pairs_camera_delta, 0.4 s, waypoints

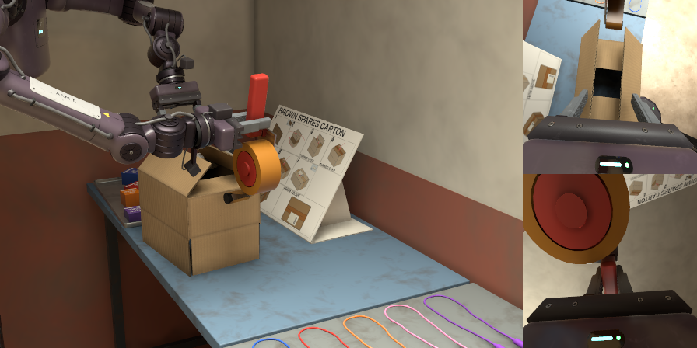R -3 -109 1418, 84 -19 51, -54 -47 70, 22. L -181 -97 1683, 27 96 -11, -83 17 -52, 80. Base. Camera 1511, -1 -96 -30

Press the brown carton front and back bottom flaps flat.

R: position x=+0 y=-1 z=+0 rotation rx=+0.1 ry=+0.1 rz=-0.1 grip=-22 | L: position x=-1 y=+0 z=+2 rotation rx=+0.0 ry=+0.1 rz=+0.0 | base forward=+0 left=+0 turn_left=+0.0
